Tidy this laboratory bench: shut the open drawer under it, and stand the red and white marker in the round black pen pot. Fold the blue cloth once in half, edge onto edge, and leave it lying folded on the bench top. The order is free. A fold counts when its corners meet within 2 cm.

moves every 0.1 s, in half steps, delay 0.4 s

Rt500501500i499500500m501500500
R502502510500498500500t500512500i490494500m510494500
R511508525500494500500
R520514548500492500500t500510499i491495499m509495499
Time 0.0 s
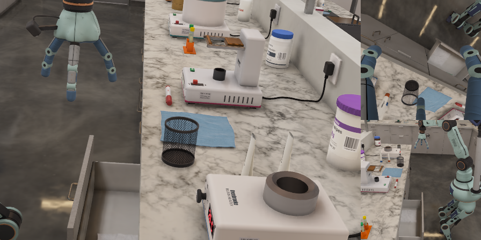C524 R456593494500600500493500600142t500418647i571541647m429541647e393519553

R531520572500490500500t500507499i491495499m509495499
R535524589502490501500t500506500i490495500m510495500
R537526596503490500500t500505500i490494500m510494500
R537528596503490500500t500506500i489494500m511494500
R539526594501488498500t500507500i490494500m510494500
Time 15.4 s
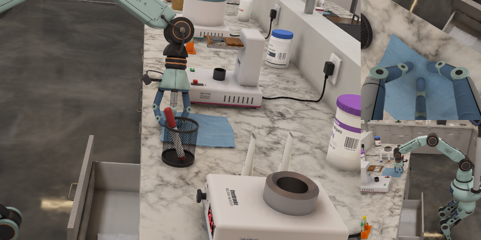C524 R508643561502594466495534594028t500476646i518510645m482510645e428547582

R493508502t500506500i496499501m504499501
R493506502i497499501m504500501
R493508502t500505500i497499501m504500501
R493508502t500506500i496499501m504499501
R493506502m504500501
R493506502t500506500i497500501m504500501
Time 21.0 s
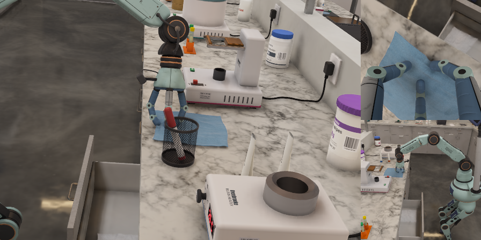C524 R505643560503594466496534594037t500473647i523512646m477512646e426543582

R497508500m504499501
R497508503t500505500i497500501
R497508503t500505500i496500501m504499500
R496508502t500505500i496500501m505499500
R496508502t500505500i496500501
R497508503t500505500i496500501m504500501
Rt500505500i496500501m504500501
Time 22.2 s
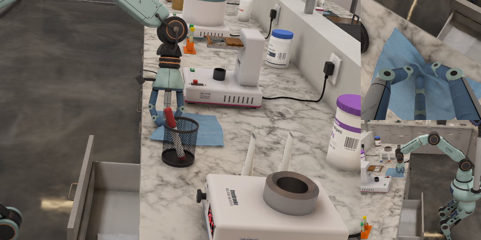C524 R504643562503594466496534594010t500487647i512505646m487505646e426543582

R499508502t500506499i498501500m505500500
Rt500502499i500502500m506499500
Rm506499500
Rm506499500
Rt500507497i495500498m505500497
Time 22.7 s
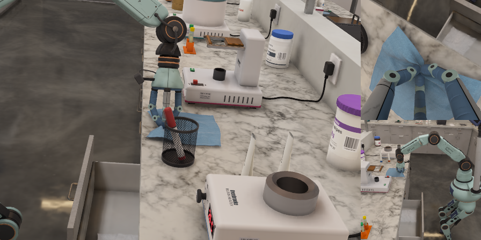C524 R504643562503594466496534594002t500491648i509503647m491502647e425542582

Rt500513494i488496494m511496492
Rt500518490i481492489m518492487
Rt500518490i480491488m520491486
hold
R500504500
R500492500
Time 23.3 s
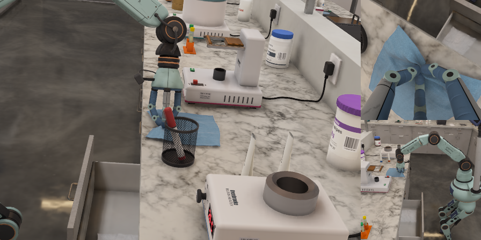C524 R504643562503594466496534594000t500492647i509503646m494501646e425542583

R502478501
R503464500
R503458500
R508460499
R513462500
R520464501
R522466502
R519474502
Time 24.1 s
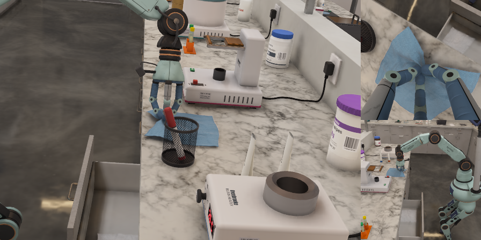C524 R504636562503594466496534594000t500493647i509504646m494501646e423540582

R514482501
R508492499
R503498500
hold
hold
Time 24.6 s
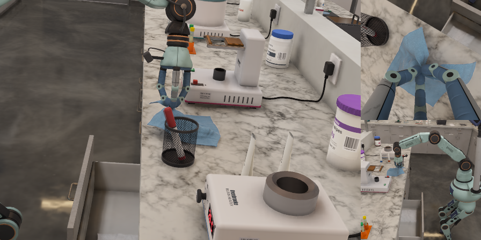C524 R509627563503594466496534594000t500493647i509504646m494501646e425542583

hold
hold
hold
hold
hold
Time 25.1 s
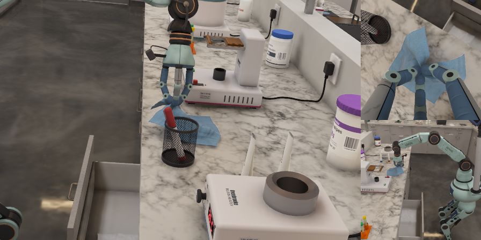C524 R510626563503594466496534594000t500493647i509504646m494501646e425542583

hold
hold
R514502499
R527504499
R535510498500498503500
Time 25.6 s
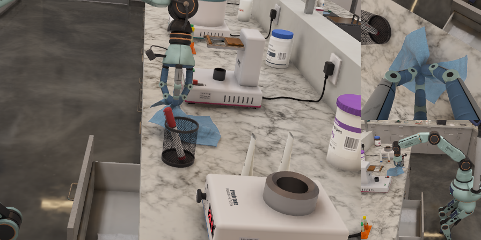C524 R510626563503594466496534594000t500493647i509504646m494501646e425542583

R540516499
R540524499
R534528500
R527528499
R521526499
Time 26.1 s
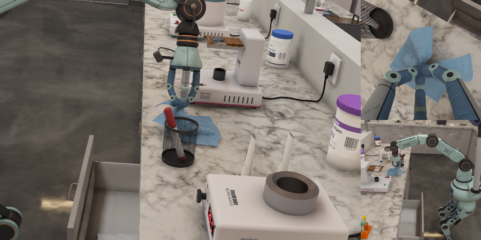C524 R517628562502594466495534594000t500493647i509504646m494501646e431551582

R516524500
R513520500
hold
hold
hold
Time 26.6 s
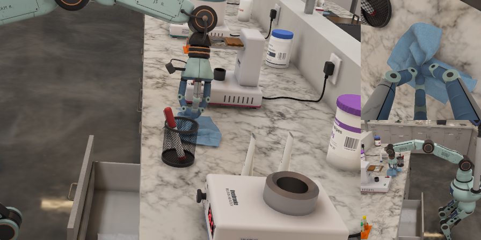C524 R524636562502594466495534594000t500493647i509504646m494501646e437564582

R500500500
R500500500500498500500
R500494500500490500500
R503486500500482500500
R503482500500474500500
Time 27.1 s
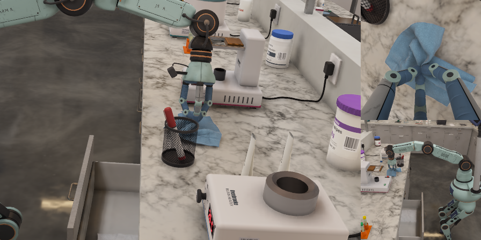C524 R525637562502594466495534594000t500493647i509504646m494501646e437565582

R503480500500470500500
R503478500500468500500
R503476500500468500500
R503476500500468500500
R503478500500468500500
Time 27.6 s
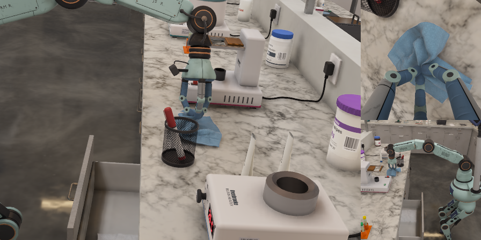C524 R526633562508594467478534591000t500493647i509504646m494501646e435559582

R503482500500474500500
R503486500500480500500
R500494500
R500496500501496498500
hold
